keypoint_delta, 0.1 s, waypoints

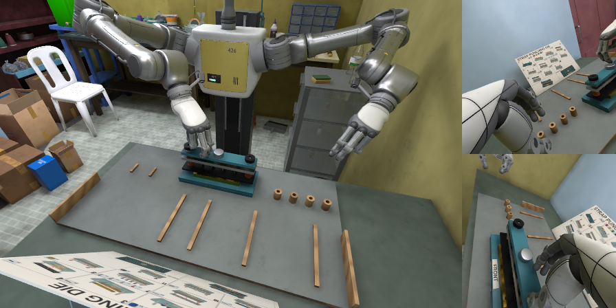R -84 389 512, 0 100 0, 55 0 -84, 37, tips 14 23 134, 25 77 136, 7 77 135, -11 43 71. L 300 365 473, -37 93 -8, 50 27 82, 37, tips 14 -24 134, 25 -77 135, 7 -77 135, -11 -43 71. Base. Camera 517, 1 63 78, 100 -2 0

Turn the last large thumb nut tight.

R499500484503500494496500506t501507499i501501500m500501500r500500500 L500500499502502504497500497t500500500i501500500m499500500r500500500 B500501500
